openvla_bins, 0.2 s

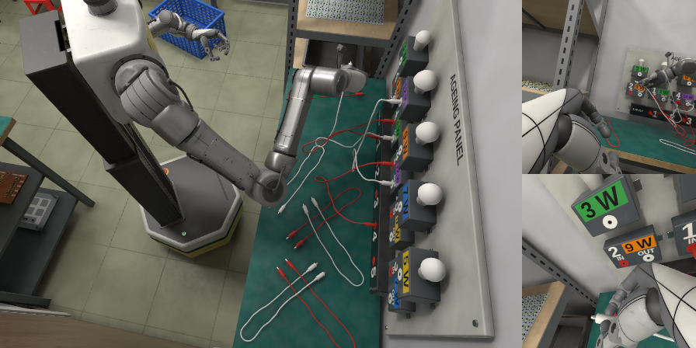R 294 -350 1066, 0 -56 83, 94 27 18, 0, tips 18 39 122, 19 61 124, 7 49 67, -11 47 60. L -152 -464 1272, 49 86 14, -85 44 28, 11, tips 17 -32 122, 18 -70 124, 7 -47 80, -11 -44 71. Base. Camera 1868, -2 -45 -90

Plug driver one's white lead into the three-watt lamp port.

127 126 122 141 124 152 0 128 126 130 128 131 130 128 128 128 128 128 128 128 128 128 128 128 128 27 128 128 128 128 128 128 128 128 128 128 128 128 128 128 128
